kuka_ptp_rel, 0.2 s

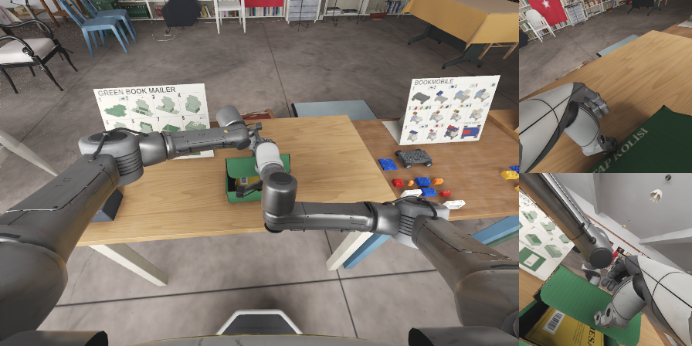R joints 42 30 -74 118 -22 -85 88, 593 -3 181, 53 11 -84, 84 5 54, 50, tips 13 18 134, 25 84 135, 6 84 135, -11 85 131. L joints 66 27 -79 71 60 -46 66, 751 1 58, -23 -29 -93, -97 14 20, 48, tips 13 -20 134, 25 -84 135, 6 -83 135, -12 -84 131. Torso joints 784. Base. Head 0 50. Camera 133 -1 677, 64 0 -77, -1 -100 0

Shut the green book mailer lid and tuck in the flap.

R: PTP_REL {A1 -0.24, A2 0.06, A3 -0.66, A4 -2.06, A5 1.53, A6 1.69, A7 1.30}
R: GRIP(46.3)
R: SET_thumb({thumb_x -0.6, thumb_y -2.7, thumb_z -0.1})
R: SET_index({index_x 0.0, index_y -2.7, index_z 0.0})
R: SET_middle({middle_x 0.0, middle_y -1.0, middle_z 0.1})
R: SET_ring({ring_x 0.0, ring_y -2.8, ring_z 0.0})
L: GRIP(48.9)
L: SET_thumb({thumb_x 0.1, thumb_y 0.9, thumb_z -0.2})
